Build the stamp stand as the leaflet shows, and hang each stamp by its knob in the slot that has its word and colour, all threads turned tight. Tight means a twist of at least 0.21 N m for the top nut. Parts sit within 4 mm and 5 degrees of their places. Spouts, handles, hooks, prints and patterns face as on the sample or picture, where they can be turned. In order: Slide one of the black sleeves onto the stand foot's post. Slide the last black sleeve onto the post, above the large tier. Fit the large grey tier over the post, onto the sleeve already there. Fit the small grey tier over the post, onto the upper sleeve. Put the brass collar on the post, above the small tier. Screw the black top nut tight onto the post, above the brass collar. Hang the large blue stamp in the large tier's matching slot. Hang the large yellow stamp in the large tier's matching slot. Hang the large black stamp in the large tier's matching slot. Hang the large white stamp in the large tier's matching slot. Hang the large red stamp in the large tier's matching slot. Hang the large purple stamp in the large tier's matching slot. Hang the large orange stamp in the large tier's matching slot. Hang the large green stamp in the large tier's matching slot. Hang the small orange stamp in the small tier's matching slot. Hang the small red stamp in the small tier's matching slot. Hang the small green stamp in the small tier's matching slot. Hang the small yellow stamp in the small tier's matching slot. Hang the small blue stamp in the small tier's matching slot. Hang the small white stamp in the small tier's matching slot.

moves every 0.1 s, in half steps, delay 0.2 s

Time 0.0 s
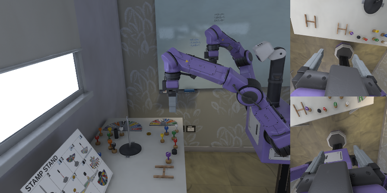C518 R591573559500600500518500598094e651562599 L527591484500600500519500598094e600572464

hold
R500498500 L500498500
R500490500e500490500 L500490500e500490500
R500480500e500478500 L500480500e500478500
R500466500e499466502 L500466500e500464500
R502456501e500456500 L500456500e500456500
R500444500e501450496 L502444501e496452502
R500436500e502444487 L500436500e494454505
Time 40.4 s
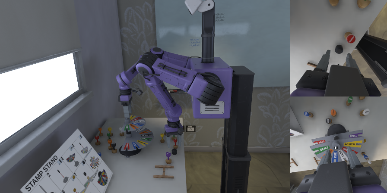C518 R470624555501600500513500599053e519547622 L531671532499600500599501512053e501544501

R576548625500502503500e573516616
R569564628500504503500e576532608
R559588615502504501500e567550591
R548608602501504498500e554560571
R540630580e535566549
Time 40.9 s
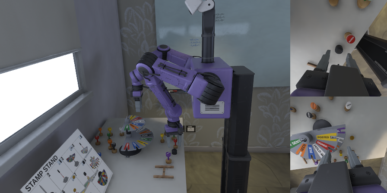C518 R484629577498600500514500599053e531549643 L531671533499600500599501512053e501544501

R532638564500502497500e518568529
R525642547500500497500e503566512
R522634534500498497500e495562504
R517608520e493552500
R513574510500496500500
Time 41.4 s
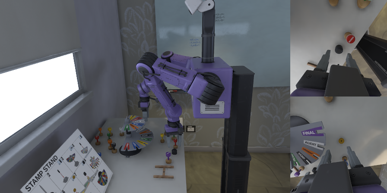C518 R492656594500600500516500599053e539563654 L531671533499600500599501512053e501544501

R506540502
hold
hold
hold
hold
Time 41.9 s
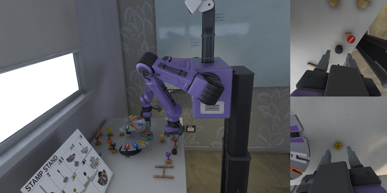C518 R495672597500600500513500599053e537571653 L531671533499600500599501512053e501544501

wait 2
R498520499
R498542499
R500562497
R498560499e485532486
R498542499e492526491
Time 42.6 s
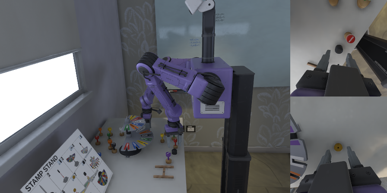C518 R495678597501600500513500599053e535573651 L531671533499600500599501512053e501544501

R498520499500500503460
R500502497500500503460
R501498498500500500465
hold
R500496500
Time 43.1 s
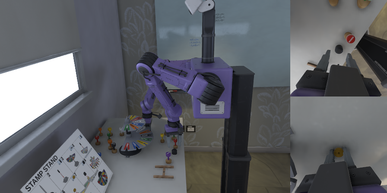C518 R495683596500600500514500599030e534577650 L531671533499600500599501512053e502544501

R499482502
R498458499
R496418492e515460516
R493382482e516444512
R486356472e512432507
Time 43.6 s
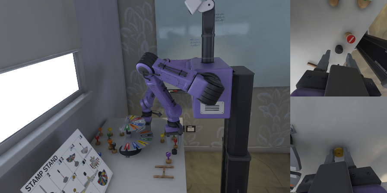C518 R494679597500600500514500599030e534575651 L531671533499600500599501512053e502544501

R482346461e504424495
R473346449e494428485
R468352440500502500500e481428468
R454366425500506500500e463432447
R440380410500508500500e448434426
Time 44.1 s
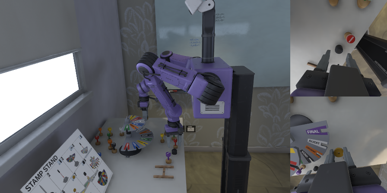C518 R490645588500600500514500599030e536558650 L531671533499600500599501512053e502544501

R427404392e435452408
R418426380e428468390
R414448375500498500500e426488379
R419466378499494502500e435500380
R438486403499492502500e453512404
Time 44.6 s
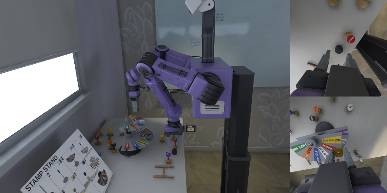C518 R476625568500600500517500598030e526548636 L531671533499600500599501512053e502544501

R458504433
R477510467
hold
hold
hold
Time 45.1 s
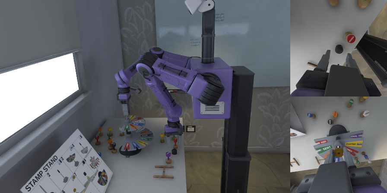C518 R465623551500600500514500599030e515550615 L531671533499600500599501512053e502544501

hold
hold
hold
hold
hold
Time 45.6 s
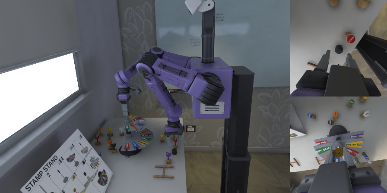C518 R465623551500600500514500599030e515550616 L531671533499600500599501512053e502544501

R500512500
R500522497
R500530497
R500528497
R500526500
R500522500
R500516500
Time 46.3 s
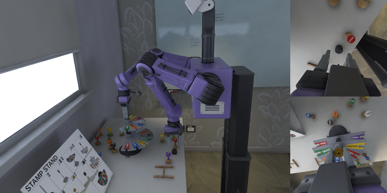C518 R465628551500600500514500599030e514552615 L531671533499600500599501512053e502544501

R500510500
hold
hold
R502502501500500500523 L500510500
L502524501e491526506
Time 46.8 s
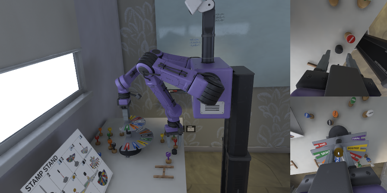C518 R465631551500600500514500599030e514553615 L531671533499600500599501512053e502544501

Re499508502 L500544503498500499500e477558497
L500558503e472574494
L499556502
R500498497 L500542500
R501484498 L502522501
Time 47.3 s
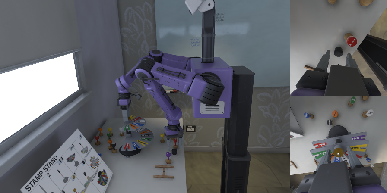C518 R465631551500600500514500599053e514554615 L531677533500600499599500512053e499552501

R504468501500498500500 L502510501500500500460
R516462505501486506500 L502502501500500500460
R535472514500470513500e522478544 L500500500500500500465
R564494531498440526500e538494589
R588512549495412536496e558518632
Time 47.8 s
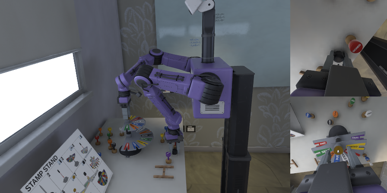C518 R466627551498600500509500600053e516550618 L532683533500600499599500512031e498558502

R599528575489390542500e589548668
R597534591483382540500e621576677 L502496501
R590544603479386531500e656592671 L502484501
R586550608476396525500e678592640 L499466502500498500500
R589562605475408519500e688582610 L484436505500482500500
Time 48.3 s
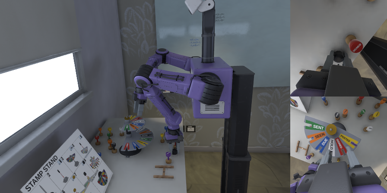C518 R484630565476596482442501582049e537561652 L532682533500600499599500512031e498557502

R595570600475418516500 L464406508500460500500
R604580591473424512500 L440388512500430500500e514404432
R607584584473430509500 L424382518500408500500e518410423
R608590572472434507500 L412382524500394500500e522418421
R603590563474438505500 L407380527500388500500e528426433
